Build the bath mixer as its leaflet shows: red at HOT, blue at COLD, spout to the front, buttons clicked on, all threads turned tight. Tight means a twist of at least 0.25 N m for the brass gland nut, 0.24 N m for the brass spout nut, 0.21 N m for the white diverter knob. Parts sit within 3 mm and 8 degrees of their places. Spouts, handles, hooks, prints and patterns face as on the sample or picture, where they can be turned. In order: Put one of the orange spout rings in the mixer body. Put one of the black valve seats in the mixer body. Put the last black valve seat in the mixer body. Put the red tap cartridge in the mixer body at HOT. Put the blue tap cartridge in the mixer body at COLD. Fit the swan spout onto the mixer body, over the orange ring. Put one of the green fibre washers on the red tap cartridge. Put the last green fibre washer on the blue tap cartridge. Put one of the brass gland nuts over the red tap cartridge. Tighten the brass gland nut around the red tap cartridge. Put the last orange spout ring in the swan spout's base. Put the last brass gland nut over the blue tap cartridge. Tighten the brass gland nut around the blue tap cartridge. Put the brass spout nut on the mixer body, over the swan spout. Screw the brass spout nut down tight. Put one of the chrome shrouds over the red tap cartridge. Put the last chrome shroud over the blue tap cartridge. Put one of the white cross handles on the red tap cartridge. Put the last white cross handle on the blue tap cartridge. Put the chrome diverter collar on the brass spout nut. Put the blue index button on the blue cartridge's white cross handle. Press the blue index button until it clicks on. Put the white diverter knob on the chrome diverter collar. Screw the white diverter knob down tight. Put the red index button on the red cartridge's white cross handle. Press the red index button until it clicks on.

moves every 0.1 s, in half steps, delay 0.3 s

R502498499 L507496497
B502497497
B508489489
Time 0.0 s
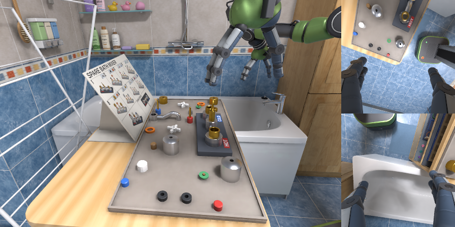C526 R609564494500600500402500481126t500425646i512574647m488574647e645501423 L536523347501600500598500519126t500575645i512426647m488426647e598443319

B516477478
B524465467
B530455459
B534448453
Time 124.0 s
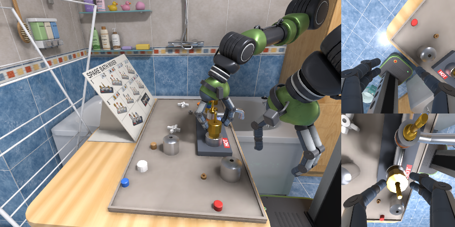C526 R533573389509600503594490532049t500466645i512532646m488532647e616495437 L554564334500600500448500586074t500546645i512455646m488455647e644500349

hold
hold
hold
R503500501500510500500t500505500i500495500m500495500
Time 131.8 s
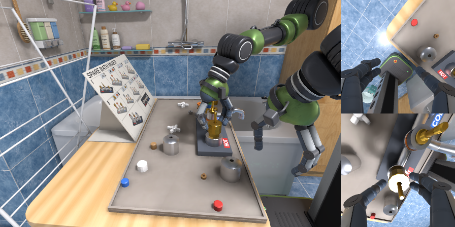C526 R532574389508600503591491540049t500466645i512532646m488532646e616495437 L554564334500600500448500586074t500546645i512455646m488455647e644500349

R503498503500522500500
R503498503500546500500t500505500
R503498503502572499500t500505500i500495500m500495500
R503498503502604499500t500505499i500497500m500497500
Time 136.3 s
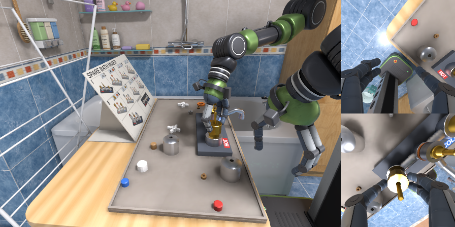C526 R533574389506600508556490582044t500468645i512528646m488529646e613494438 L554564334500600500448500586074t500546645i512455646m488455647e644500349

R502496499496330500500
R502496499496328500500t500501500i500502500m500501500
R504496500497330499500t500500501m500502500
R504496500499330498500i500502500
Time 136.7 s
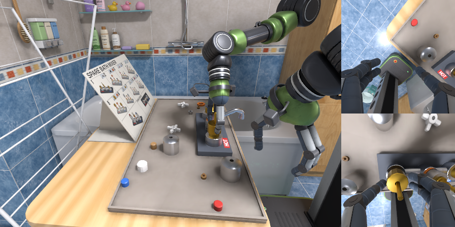C526 R533574389498599510480490597046t500467645i512530646m488530646e604490435 L554564334500600500448500586074t500546645i512455646m488455647e644500349

R505496502499330498500
R505496502499330498500
R506496504499330496500
R506496504501330497500
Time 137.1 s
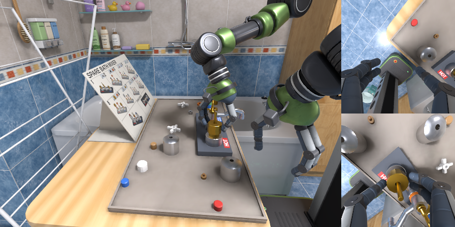C526 R533574389491599504411490545048t500467646i512532646m488532646e593482428 L554564334500600500448500586074t500546645i512455646m488455647e644500349

R503496503501330497500
R503496503502328499500
R501496504502328499500
R503498503502328499500
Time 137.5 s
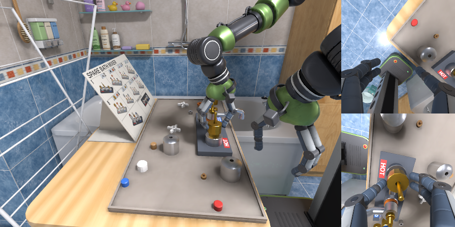C526 R533574389491600495409490460048t500467646i512532646m488532646e589476422 L554564334500600500448500586074t500546645i512455646m488455647e644500349

R501498504502330499500
R501498504503330501500
R501498504501330502500
R501498504501330502500
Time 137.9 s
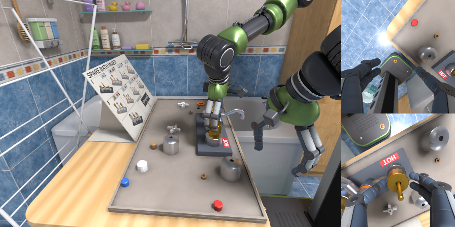C526 R533574389498599490474490404048t500467646i512532646m488532646e596481422 L554564334500600500448500586074t500546645i512455646m488455647e644500349

R501496504501330502500
R501496504501330504500
R501498502500330504500
R501498502500338504500
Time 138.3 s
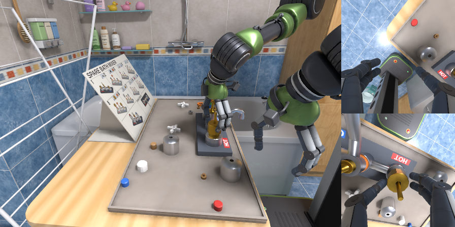C526 R533574389507599491558489419048t500467646i512532646m488532646e607490428 L554564334500600500448500586074t500546645i512455646m488455647e644500349

R498498501500346504500
R498496501498370505500
R496498501498412505500
hold
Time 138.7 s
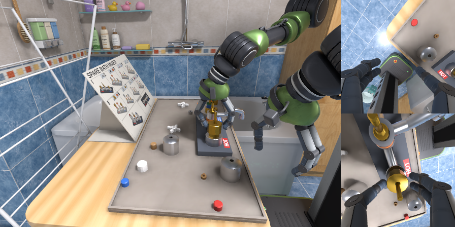C526 R533574389511599499599489493048t500467646i512532646m488532646e615494435 L554564334500600500448500586074t500546645i512455646m488455647e644500349

hold
hold
R503498501500498500500
hold
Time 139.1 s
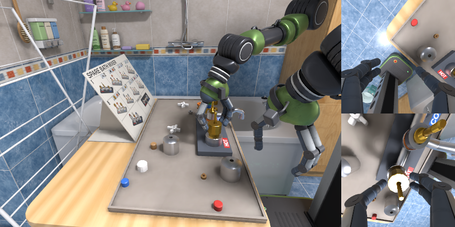C526 R532574389508600503592491539048t500467646i512532646m488532646e616495437 L554564334500600500448500586074t500546645i512455646m488455647e644500349

hold
R503498501500510500500t500506499i500495500m500495500
R503498501500522500500
R503498501500548500500t500506499
R503500503500572500500t500499500i500496500m500495500
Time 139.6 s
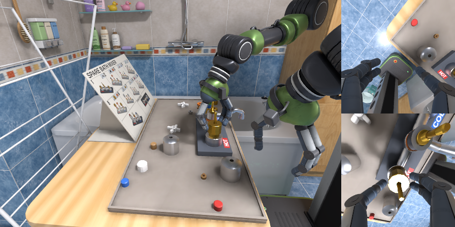C526 R532574389508600503591491540048t500467646i512532646m488532646e616495437 L554564334500600500448500586074t500546645i512455646m488455647e644500349

R503500503502604499500t500505499m500496499
R501500504502628499500t500516495i500490497m500489497
R501498504500646500500t500526491i500484495m500484495
R501498504501656502500t500528489i500483494m500483494
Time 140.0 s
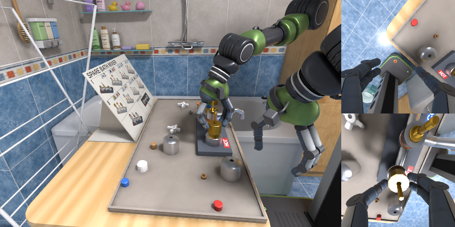C526 R533574389509600501598491517040t500470645i512527646m488527647e616495436 L554564334500600500448500586074t500546645i512455646m488455647e644500349

R501496504503660501500i500482495m500482495
R503496503503660501500t500526490i500481494
R503496503504660500500m500481494
R503496503504660500500
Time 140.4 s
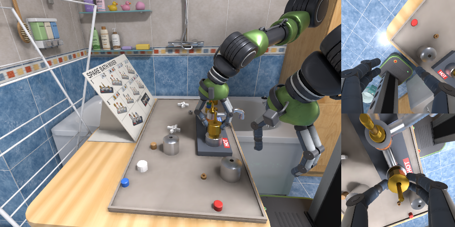C526 R533574389509599494584489447036t500473644i512525646m488526646e610491430 L554564334500600500448500586074t500546645i512455646m488455647e644500349

R503496503504660499500
R505496502502660499500
R505496502502660499500
R504496500501660497500
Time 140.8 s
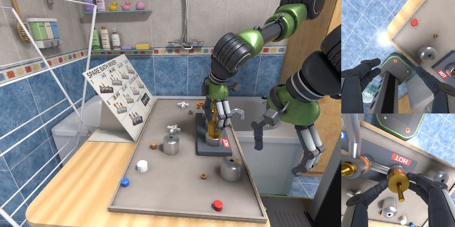C526 R533574389502599490517490402036t500473644i512525646m488526646e600484423 L554564334500600500448500586074t500546645i512455646m488455647e644500349

R504496500501660497500
R504496500501660497500
R503496501501660497500
R503496501499660496500
